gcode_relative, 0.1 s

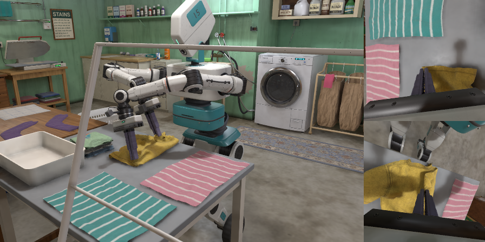R 375 3 66, -6 39 -92, -13 91 40, 5. L 584 63 39, 14 36 -92, 20 -92 -33, 3. Base. Camera 1339 941 553, -74 -60 -30, -63 78 -1

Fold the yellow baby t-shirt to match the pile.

T1 G91 G1 X0.7 Y-5.3 Z-8.0 A1.3 B0.2 C0.2 S6.9
T2 G91 G1 X0.3 Y-2.6 Z-2.4 A1.1 B-0.2 C0.1 S0.0
